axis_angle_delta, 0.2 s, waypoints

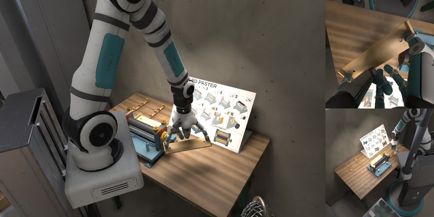R 394 167 170, 0 -1 -100, 15 99 -1, 27, tips 0 28 100, 86 -23 145, 11 15 147, -11 15 146, -89 -23 145. Base. Camera 139 -543 841, 19 81 -56, 95 -29 -9

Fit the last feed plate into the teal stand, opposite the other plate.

position: -2.6 1.9 2.5; rotation: 0.02 0.03 1.00 15.7; gripper: 2.7; thumb: 0.0 0.0 0.0; index: 2.1 -0.4 -1.2; middle: 0.0 0.0 0.0; ring: 0.0 -0.1 0.0; little: -2.0 -0.2 -1.1
